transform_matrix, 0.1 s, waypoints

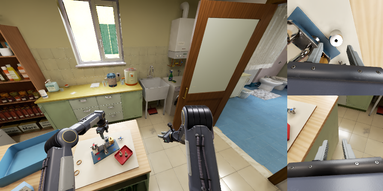R 561 -225 139, 64 43 -64, 56 -83 0, 34. L 655 249 102, -1 0 -100, 96 -28 -1, 59. Base. Camera 64 -12 822, 85 -12 -51, -13 -99 0
right matrix: 0.532 0.556 0.638 0.561 0.356 -0.831 0.427 -0.225 0.768 0.000 -0.640 0.139; gripper: 0.034
left matrix: 0.276 0.961 -0.007 0.655 0.961 -0.276 -0.004 0.249 -0.006 -0.006 -1.000 0.102; gripper: 0.059
base: 0.000 0.000 0.000

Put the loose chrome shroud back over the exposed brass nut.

right matrix: 0.535 0.554 0.638 0.560 0.354 -0.832 0.427 -0.226 0.767 -0.003 -0.641 0.140
left matrix: 0.269 0.963 -0.004 0.659 0.963 -0.269 -0.003 0.252 -0.004 -0.003 -1.000 0.084
